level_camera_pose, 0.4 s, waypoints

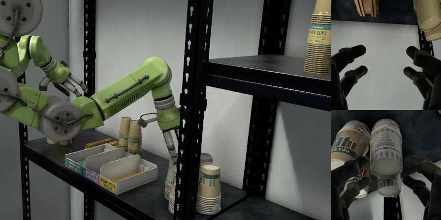R 62 400 1048, 31 95 4, -13 0 99, 54, tips 18 -35 147, 18 35 147, -18 35 147, -18 -35 147. L -331 310 1419, 47 70 55, -76 0 65, 59, tips 18 38 147, 18 -37 147, -18 -38 147, -18 38 147. Base. Camera 1215, 1 25 97, 100 -5 0
R515600512531595504487500599054t500500500i500500500m500500500r500500500 L417577605547570555424500565059t500500500i500500500m500500500r500500500 B500500500

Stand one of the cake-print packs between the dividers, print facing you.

R516604512531595504487500599054
